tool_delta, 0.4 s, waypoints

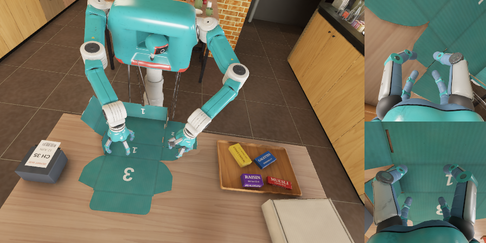R -179 749 491, -1 100 1, 67 1 -74, 92, tips 0 -53 123, 53 0 123, 0 53 123, -53 0 123. L 73 740 485, -28 96 1, -96 -28 4, 47, tips 0 30 123, 30 0 123, 0 -30 123, -30 0 123. Base. Camera 1636, 10 75 66, 99 -13 0

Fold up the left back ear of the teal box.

R500500531500500501501t500500500i500500500m500500500r500500500 L500498527500500501499t500500500i499500500m500500500r500500500 B500500500
